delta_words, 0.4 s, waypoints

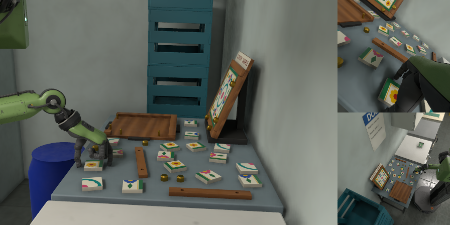R -207 430 939, 0 100 3, 99 0 12, 49, tips 14 3 124, 15 90 125, 6 44 74, -10 40 66. Base. Camera 1283, 1 27 96, 100 -3 0

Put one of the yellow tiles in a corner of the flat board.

R left 2 down 16 near 2 tipaway 0 close 1t502500500i500500500m500500500r500500500
